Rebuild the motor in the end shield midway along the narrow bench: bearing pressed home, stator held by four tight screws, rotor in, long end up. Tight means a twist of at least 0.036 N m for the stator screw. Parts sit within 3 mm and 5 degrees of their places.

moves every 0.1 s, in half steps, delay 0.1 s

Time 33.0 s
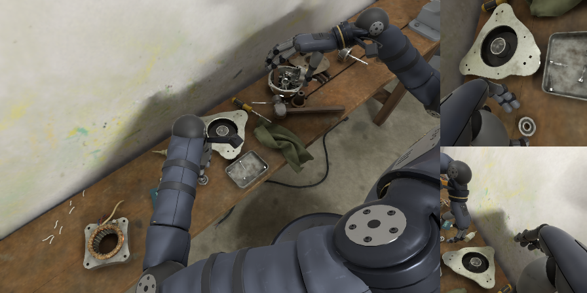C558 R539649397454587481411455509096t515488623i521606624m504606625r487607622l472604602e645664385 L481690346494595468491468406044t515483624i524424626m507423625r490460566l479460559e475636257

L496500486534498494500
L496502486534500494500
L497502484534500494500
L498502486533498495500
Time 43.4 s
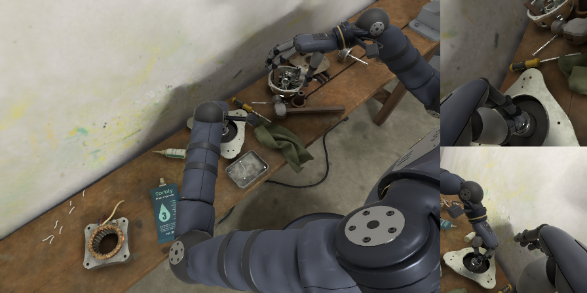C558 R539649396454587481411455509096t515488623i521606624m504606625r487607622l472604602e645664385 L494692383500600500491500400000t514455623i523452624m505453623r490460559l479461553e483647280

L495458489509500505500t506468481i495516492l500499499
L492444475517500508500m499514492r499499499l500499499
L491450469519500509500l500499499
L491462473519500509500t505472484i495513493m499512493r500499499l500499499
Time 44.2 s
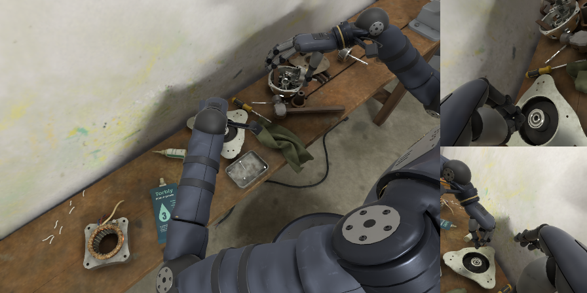C558 R539649397454587481411455509096t515488623i521606624m504606625r487607622l472604602e645664385 L492679378492598516491515402000t516454623i525452625m506453623r490458557l478459552e480645268

Lt503474486i495512494
Lt505469482i495516492m499513492l501500500
Lt505468481i495516492m499514491l501500499
L501502502497500499500i498520490r500500499
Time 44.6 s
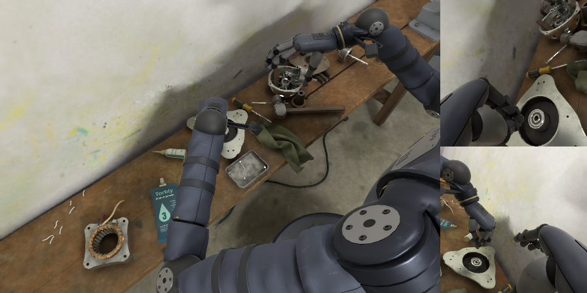C558 R539649397454587481411455509096t515488623i521606624m504606625r487607622l472604602e645664385 L492679378492598516491515402000t514453622i522450625m505453624r490457557l478459552e480645268

L502514510494500496500t504474485i495515492m499512492
L506528519488500492500t504475486i496514493
L509538527483500492500
L509540531483500492500
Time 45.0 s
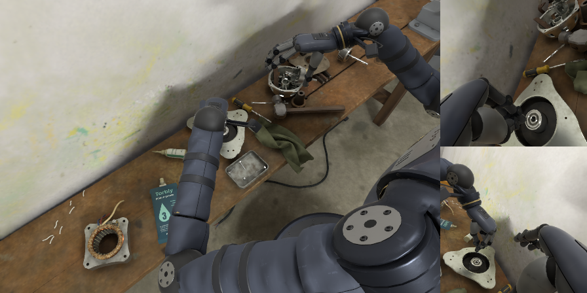C558 R539649397454587481411455509096t515488623i521606624m504606625r487607622l472604602e645664385 L493683380496599509491509401000t515452622i523451625m506452624r490458556l478459551e481646275

L507536521489500494500t504474485i496516492m498513492
L504526509494500496500i496517492
L500520500i496517492
L500516500t503477488i495513494m498511493
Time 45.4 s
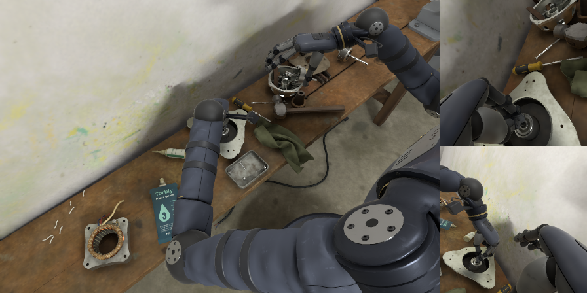C558 R539649397454587481411455509096t515488623i521606624m504606625r487607622l472604602e645664385 L494690384500600502491502400000t516452622i525452625m507452624r490458556l478459551e483647280

Lt503479489i495510495m498510494r500500501l500500501
Lt503480490
Lt502481490
Lm497509494r500500501
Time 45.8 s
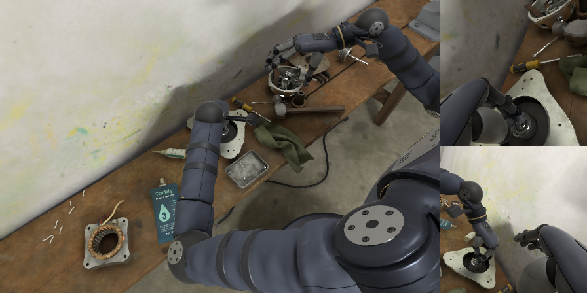C558 R539649397454587481411455509096t515488623i521606624m504606625r487607622l472604602e645664385 L495691384500600502491502400000t516452622i524450625m508452624r490458558l478459552e483648280

Lt502481491l501500501
Lt503474485i495516492m497512492
Lm497513492l501500500
Lt504471483i495517491m497514491r500500499l500500499
Lt505471482i494517491m499515490
Lr500499498
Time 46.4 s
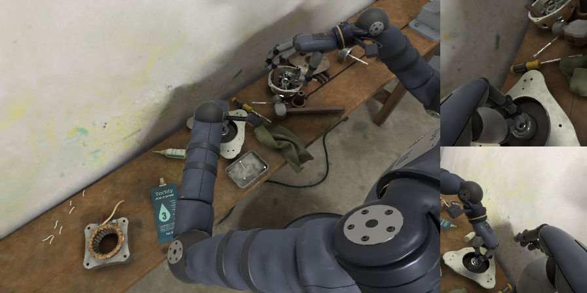C558 R539649397454587481411455509096t515488623i521606624m504606625r487607622l472604602e645664385 L495691384500600502491502400000t515451622i523452624m505452624r490458557l478459552e483648280

Lt505473483i495516492m499514491l500499499
Lt505472483m499515491
L499502498
L498502496t504474485i495514493m499514492
Lt504477487i495513494m499512493
L498504496t504478488i495512494l500501500
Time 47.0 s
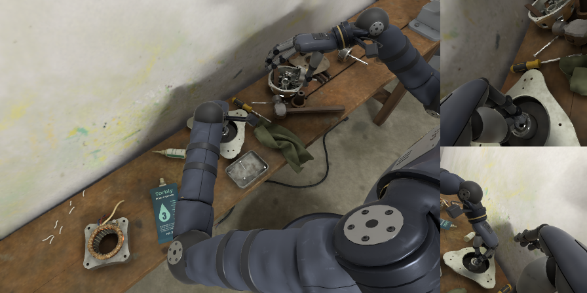C558 R539649397454587481411455509096t515488623i521606624m504606625r487607622l472604602e645664385 L494691384500600502491502400000t516450622i525452625m506452624r490457556l478458551e483647280

Lt503481490i495511495m499510494r500500501l501501501
Lt502483491i494508496m499509494r500501501
Lt502482490m499510494
Lt504478487i495513493m499512492
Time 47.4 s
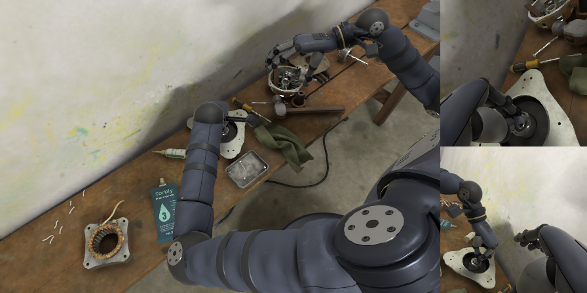C558 R539649397454587481411455509096t515488623i521606624m504606625r487607622l472604602e645664385 L494691384500600502491502400000t514450621i523452625m504452623r490458557l479459552e483648279

L497502499t506472482i495516491m500515490
L497496499m500514491r499499499l500500499
L500484500t504473483i494513493
L501474502t504474484l500499499
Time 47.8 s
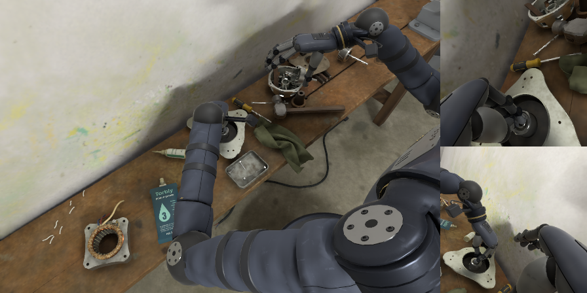C558 R539649397454587481411455509096t515488623i521606624m504606625r487607622l472604602e645664385 L494690383500600502491502400000t516448621i524453624m506453623r490457557l478459551e483647279

L500472500i494514493
L499480498
Lt504476485m499513492
Lt503478486i495513493m499512493
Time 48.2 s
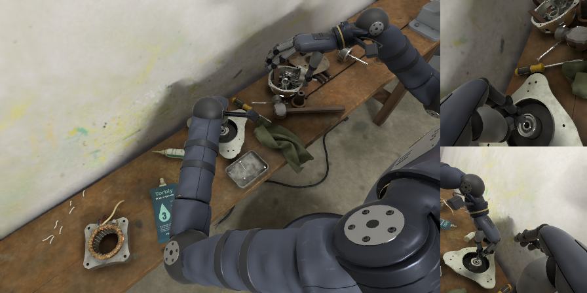C558 R539649397454587481411455509096t515488623i521606624m504606625r487607622l472604602e645664385 L494686383500600502491502400000t516448621i524453624m506453623r490457556l478458551e482646279

hold
Lt504476485i495514492m499513492
Lt505475484i495516492m499514492
L506498508503504501500t504478486i496514493m499512493l500500501
L517492523507514506500t502495496i499501498m500499498r500502503l500500502
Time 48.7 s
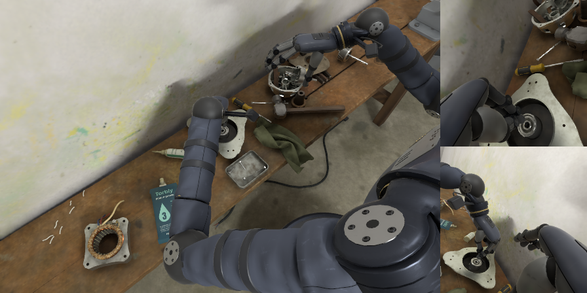C558 R539649397454587481411455509096t515488623i521606624m504606625r487607622l472604602e645664385 L494686383500600502491502400000t516448621i524453624m505453623r490457556l478458551e482646280

L529486538513524510500t499517503i500486501m501483502r500502507l501502504
L536482548515530511500t499527504i500481502m501478503r500502508l501503507
L538486553513532510500t499528505i501483502l500501504
L541492556508534508500i499488501r500501503l500500502
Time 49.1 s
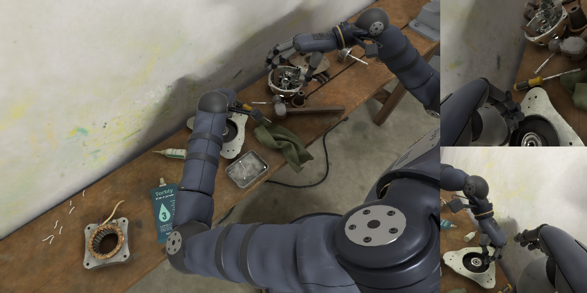C558 R539649397454587481411455509096t515488623i521606624m504606625r487607622l472604602e645664385 L500683392495599511473510404009t516463623i525439625m506438625r490459563l479461557e483645287

L542498558501536506500r500500502l500500502
L539506560493536505500l501501502
L535512557488532503500
L532512549487528501500
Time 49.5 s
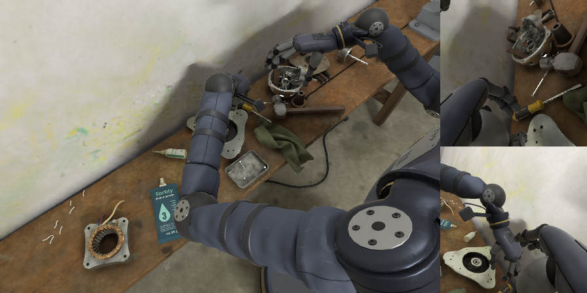C558 R539649397454587481411455509096t515488623i521606624m504606625r487607622l472604602e645664385 L508684405494599511448506415029t515476624i524431626m507431626r490460566l478461559e487641304

L524508535492520501500
L512504517496510502500
hold
L499498498
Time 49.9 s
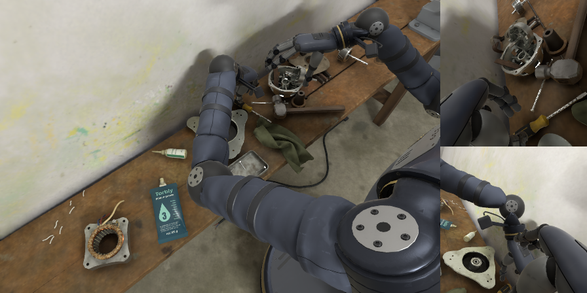C558 R539649397454587481411455509096t515488623i521606624m504606625r487607622l472604602e645664385 L513686411494600506438501421030t515476624i524431626m507431626r490460566l479461559e491639312

hold
hold
L498514501t500497500i500502500m500502500
L494526502t501494499i500503499m500503499r500500499
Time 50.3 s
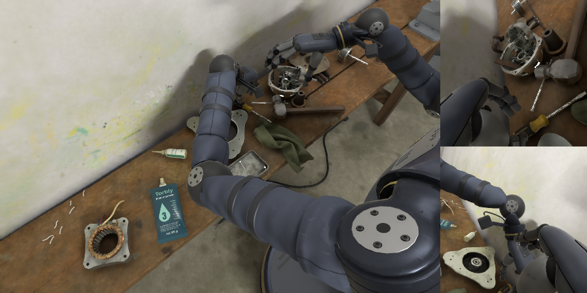C558 R539649397454587481411455509096t515488623i521606624m504606625r487607622l472604602e645664385 L512685411494600507438501421030t515476624i524431626m507431626r490460566l479461559e491639312

L494532502t500498500i500502500m500502500r501500500
L496530502
L498526501
L500522500
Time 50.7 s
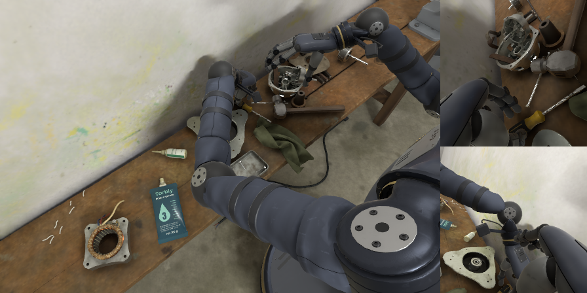C558 R539649397454587481411455509096t515488623i521606624m504606625r487607622l472604602e645664385 L511692411494600506438501421025t515473624i524433626m507433626r491460566l479461559e493641312

L500522500r499500500
L500520500
L500512500
hold
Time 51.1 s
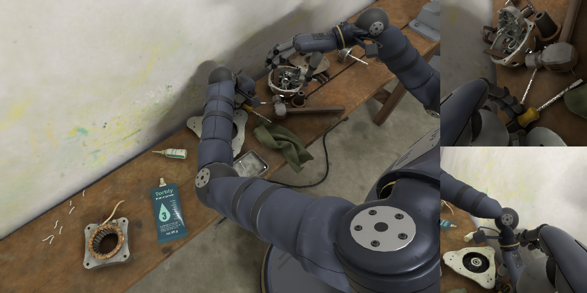C558 R539649397454587481411455509096t515488623i521606624m504606625r487607622l472604602e645664385 L511696412494600507438502421025t515473624i524433626m507433626r490460566l479461559e495642313

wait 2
Lt500496500i500506500m500506500
hold
Lt500496500i500506499m500506499
Lt500501500i500506499m500502499
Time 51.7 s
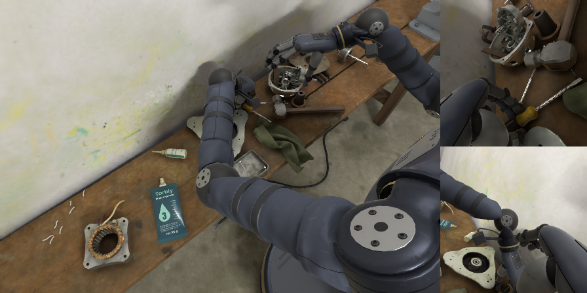C558 R539649397454587481411455509096t515488623i521606624m504606625r487607622l472604602e645664385 L511697412494600506438501421018t515471624i524438626m507438626r490460566l479461559e495642313

Lt501500500i500502500
Lt501494499i500501500m499503499r500500499
Lt501492498r500500497l500500498
Lt501492498i500502499
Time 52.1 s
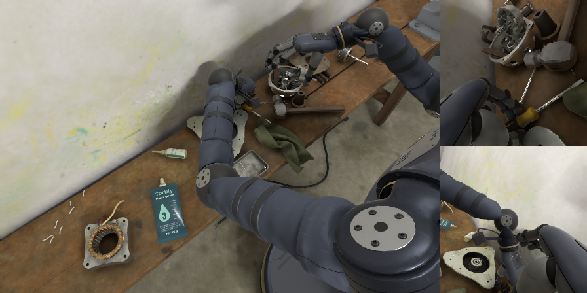C558 R539649397454587481411455509096t515488623i521606624m504606625r487607622l472604602e645664385 L511697412494600506438501421017t515471625i524440626m506439625r490460566l479461559e495642312

Li499503499m500504499r500500497l501500497
L500490500t500494499i499504499r500500497
L500474500l501499498
L500458500
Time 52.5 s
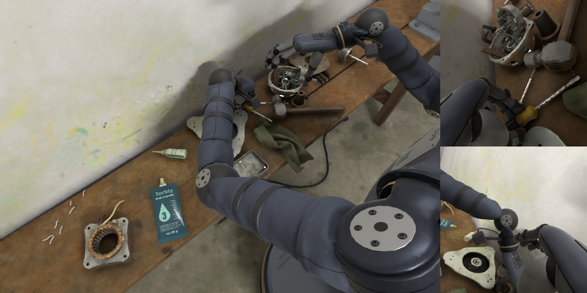C558 R539649397454587481411455509096t515488623i521606624m504606625r487607622l472604602e645664385 L511695411494600506438501421016t515470624i524440626m506439626r490460562l479461556e494642312

L499450498i500503499r500499498l500499498e481480497
L495444489502496506500e470478487
L488438477504490515500
L485436465506484524500
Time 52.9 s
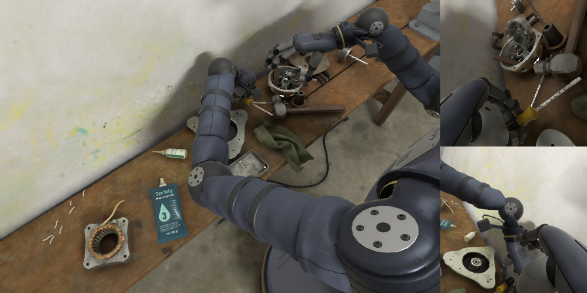C558 R539649397454587481411455509096t515488623i521606624m504606625r487607622l472604602e645664385 L511684410491599507440500420016t515471625i524440625m506439626r490459560l479460554e488638309

L481440460507480527500
L480450458506480530500
L479456461507480532500
L478464464507480532500
